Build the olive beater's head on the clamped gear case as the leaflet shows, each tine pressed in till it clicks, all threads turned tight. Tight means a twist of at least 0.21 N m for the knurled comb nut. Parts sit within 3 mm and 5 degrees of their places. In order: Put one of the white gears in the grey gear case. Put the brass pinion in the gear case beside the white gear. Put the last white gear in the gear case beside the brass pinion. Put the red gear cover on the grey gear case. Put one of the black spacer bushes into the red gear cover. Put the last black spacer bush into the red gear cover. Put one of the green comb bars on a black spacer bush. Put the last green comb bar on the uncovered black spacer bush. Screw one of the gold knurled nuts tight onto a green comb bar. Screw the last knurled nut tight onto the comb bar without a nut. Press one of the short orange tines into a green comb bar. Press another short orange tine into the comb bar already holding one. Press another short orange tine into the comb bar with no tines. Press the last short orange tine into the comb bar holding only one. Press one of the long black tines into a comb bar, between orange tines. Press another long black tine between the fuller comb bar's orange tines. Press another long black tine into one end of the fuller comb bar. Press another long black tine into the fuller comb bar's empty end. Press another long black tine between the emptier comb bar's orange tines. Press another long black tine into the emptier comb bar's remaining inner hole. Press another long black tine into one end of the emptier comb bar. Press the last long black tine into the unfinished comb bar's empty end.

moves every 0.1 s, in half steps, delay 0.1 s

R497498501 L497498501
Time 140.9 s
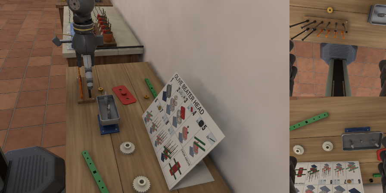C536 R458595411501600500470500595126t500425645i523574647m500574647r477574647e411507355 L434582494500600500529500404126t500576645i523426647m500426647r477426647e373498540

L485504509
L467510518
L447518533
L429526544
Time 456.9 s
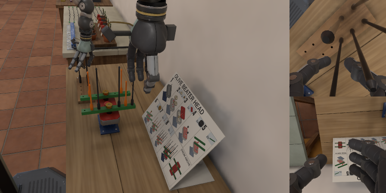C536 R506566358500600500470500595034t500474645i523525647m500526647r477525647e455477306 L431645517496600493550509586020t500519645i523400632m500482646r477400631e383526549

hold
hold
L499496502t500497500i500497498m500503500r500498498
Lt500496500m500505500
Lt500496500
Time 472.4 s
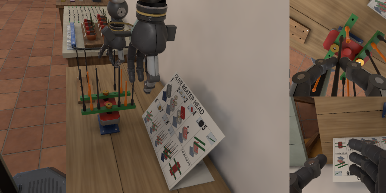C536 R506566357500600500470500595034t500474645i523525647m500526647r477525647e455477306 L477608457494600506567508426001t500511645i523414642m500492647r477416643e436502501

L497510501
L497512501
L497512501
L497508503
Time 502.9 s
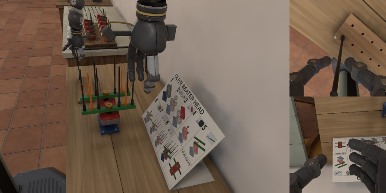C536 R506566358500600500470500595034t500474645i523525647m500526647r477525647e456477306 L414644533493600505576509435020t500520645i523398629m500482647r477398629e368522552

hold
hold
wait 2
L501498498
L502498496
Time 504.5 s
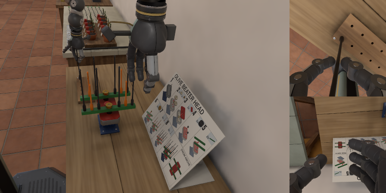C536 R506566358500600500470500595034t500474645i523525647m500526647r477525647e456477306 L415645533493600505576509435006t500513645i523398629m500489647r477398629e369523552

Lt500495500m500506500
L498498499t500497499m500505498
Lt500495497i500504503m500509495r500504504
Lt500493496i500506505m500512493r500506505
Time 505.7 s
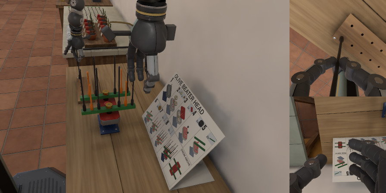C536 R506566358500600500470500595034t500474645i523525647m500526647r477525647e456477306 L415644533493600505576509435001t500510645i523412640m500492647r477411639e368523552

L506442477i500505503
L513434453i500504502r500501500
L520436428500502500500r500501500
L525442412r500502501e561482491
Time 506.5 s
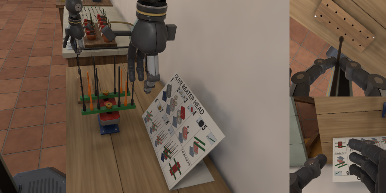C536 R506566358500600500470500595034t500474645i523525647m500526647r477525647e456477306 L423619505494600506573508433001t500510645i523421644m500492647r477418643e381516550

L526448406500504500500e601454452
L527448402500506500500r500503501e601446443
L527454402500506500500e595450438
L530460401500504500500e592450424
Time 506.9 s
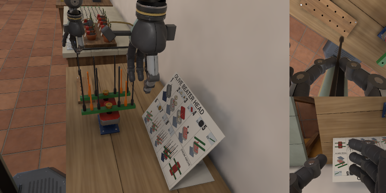C536 R506566358500600500470500595034t500474645i523525647m500526647r477525647e455478306 L429608485494600507571509430001t500510645i523422645m500492647r477422645e402506540

L530464397497504501500e587450417
L530472397497504501500e579466411
L530478397498504499500
L526490406
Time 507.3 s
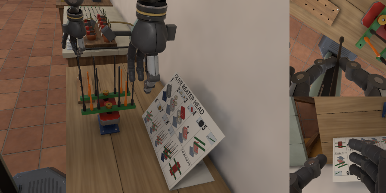C536 R506566357500600500470500595034t500474645i523525647m500526647r477525647e455478306 L437601459494600507568509427001t500510645i523422645m500492647r477422645e425496518

L523502420
L514516445500502500500
L508524468
L501522487
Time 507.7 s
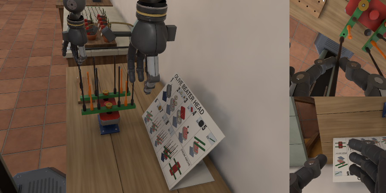C536 R506566357500600500470500595034t500474645i523525647m500526647r477525647e455478306 L441603446494600507567510427001t500510645i523422645m500492647r477422645e433498507

L496512498
hold
hold
hold
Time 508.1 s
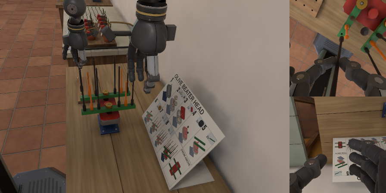C536 R506566358500600500470500595034t500474645i523525647m500526647r477525647e455478306 L441605445494600507567509427001t500510645i523422645m500492647r477422645e434500505

hold
hold
L498500504
L496500505
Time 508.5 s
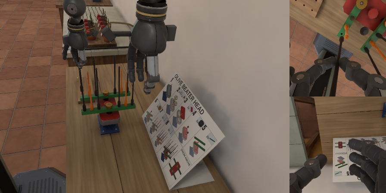C536 R506566357500600500470500595034t500474645i523525647m500526647r477525647e455478306 L441605445494600507567509427001t500510645i523422645m500492647r477422645e434500505

hold
hold
L497498501
L497500501
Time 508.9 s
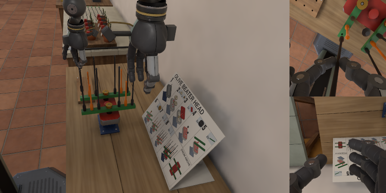C536 R506566357500600500470500595034t500474645i523525647m500526647r477525647e455478306 L441605446494600507567509427001t500510645i523422645m500492647r477422645e434500505

L500508504
L501516507
L499518506
L497518503
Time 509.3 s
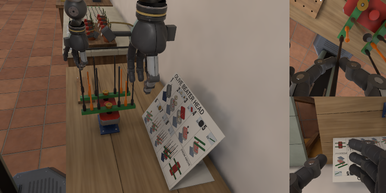C536 R506566357500600500470500595034t500474645i523525647m500526647r477525647e455478306 L441608446494600507567509427001t500510645i523422645m500492647r477422645e434501505

L496514500
L496510500
L497512501
L497512501
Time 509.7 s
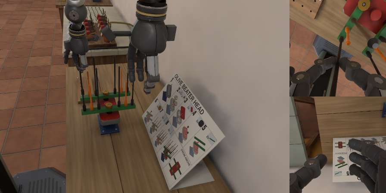C536 R506566357500600500470500595034t500474645i523525647m500526647r477525647e455478306 L441611446494600507567509427001t500510645i523422645m500492647r477422645e435504505

L497508501
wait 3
Lt500496499m500506498
L497500501t500501500m500501500
L497502503m500499500
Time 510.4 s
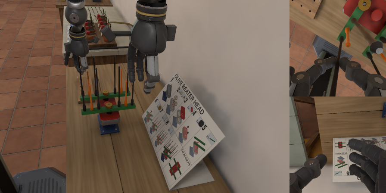C536 R506566357500600500470500595034t500474645i523525647m500526647r477525647e455478306 L441613446494600507567509427001t500510645i523422645m500491647r477422645e435505505

L497506503498500499500
L497514503494500495500t500501499m500499499
L495520502491500491500
L495522502491500491500t500505500i500498499m500495500r500498499e490514522
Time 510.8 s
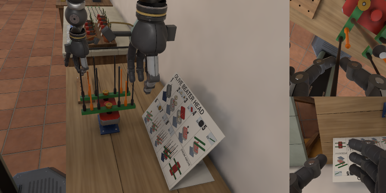C536 R506566357500600500470500595034t500474645i523525647m500526647r477525647e455478306 L441614446495600505568507427004t500512645i523422645m500490647r477422645e434507506

L497520503494500493500t500508500i500487493m500492500r500488494
L497518501497500497500t500506500i500483490m500494500r500483491
L496516498i500482488
L497516501r500487491
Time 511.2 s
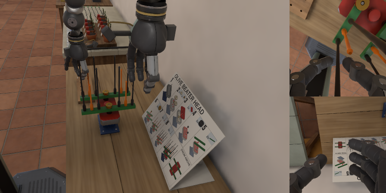C536 R506566358500600500470500595034t500474645i523525647m500526647r477525647e455478306 L441619447500600500568500426016t500518645i523412640m500484647r477413641e433510509

L497520503i500491493r500490492
L496522505i500494495
L496524505
L496524505r500498498
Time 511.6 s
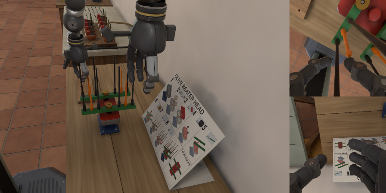C536 R506566357500600500470500595034t500474645i523525647m500526647r477525647e455477306 L441621446501600500568499426018t500519645i523399631m500483646r477400631e433511509

hold
Lr500499499
hold
L496520505
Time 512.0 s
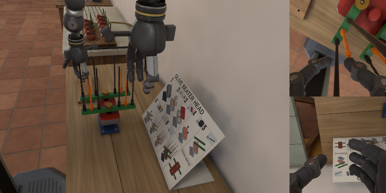C536 R506566357500600500470500595034t500474645i523525647m500526647r477525647e456478306 L441621446501600500568499426018t500519645i523398629m500483646r477398629e433512509

L496502505
L496480505
L497448503
L497416501
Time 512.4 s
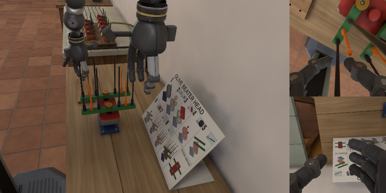C536 R506566358500600500470500595034t500474645i523525647m500526647r477525647e456478306 L441618447500600500568500426018t500519645i523398629m500483646r477398629e433510510

L496402498e485428509
L496400498e481426507
L497402501e477432511
L499406502e474440512
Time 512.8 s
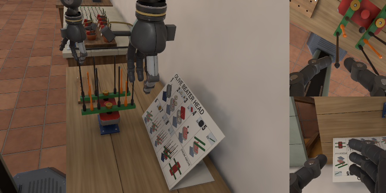C536 R506566357500600500470500595034t500474645i523525647m500526647r477525647e455478306 L441597446500600500568500426018t500519645i523398629m500483646r477398629e429496512

L499418502e474438508
L497432501e474432499
L497446501e477444498
L498462499e484466501
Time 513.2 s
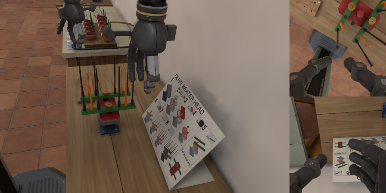C536 R506566358500600500470500595034t500474645i523525647m500526647r477525647e455477306 L441579447500600500568500426018t500519645i523398629m500483646r477398629e422479512

L497482501
L497494501
hold
L497500501498500499500
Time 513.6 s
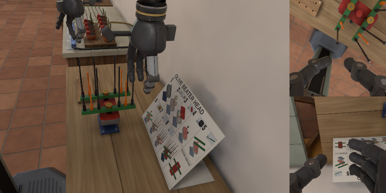C536 R506566357500600500470500595034t500474645i523525647m500526647r477525647e455478306 L441577446500600500568500426018t500519645i523398629m500483646r477398629e421477512

hold
hold
hold
hold
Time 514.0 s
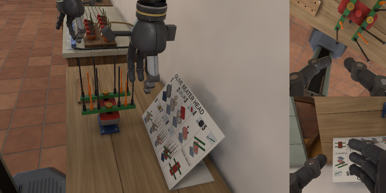C536 R506566357500600500470500595034t500474645i523525647m500526647r477525647e455478306 L441577446500600500568499426018t500519645i523398629m500483646r477398629e421477513

hold
hold
hold
hold
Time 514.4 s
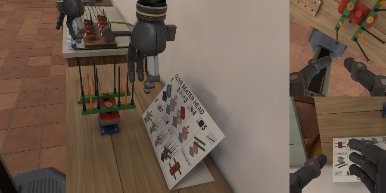C536 R506566357500600500470500595034t500474645i523525647m500526647r477525647e455478306 L441577446500600500568500426018t500519645i523398629m500483646r477398629e421477513

hold
hold
hold
hold
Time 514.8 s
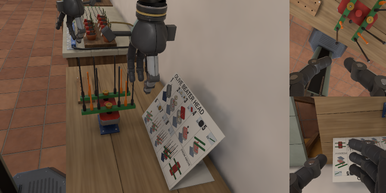C536 R506566357500600500470500595034t500474645i523525647m500526647r477525647e455478306 L441577446500600500568500426018t500519645i523398629m500483646r477398629e421477513

done
